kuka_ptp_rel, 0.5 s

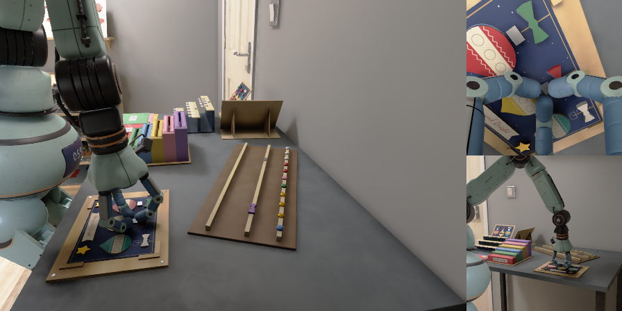R joints 56 37 111 31 26 -25, 259 -388 10, 12 0 -99, 51 -86 6, 9, tips 0 -12 132, 11 7 133, -10 6 132. Torso joints 257. Base. Camera 349 -848 336, 18 90 -40, 98 -19 2

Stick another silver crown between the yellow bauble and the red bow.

PTP_REL {A1 -0.08, A2 -0.80, A3 -0.02, A4 -2.49, A5 0.76, A6 2.49}
GRIP(19.2)
SET_thumb({thumb_x 0.0, thumb_y -3.2, thumb_z -0.2})
SET_index({index_x 2.2, index_y 1.0, index_z 0.0})
SET_middle({middle_x -2.0, middle_y 1.0, middle_z -0.2})
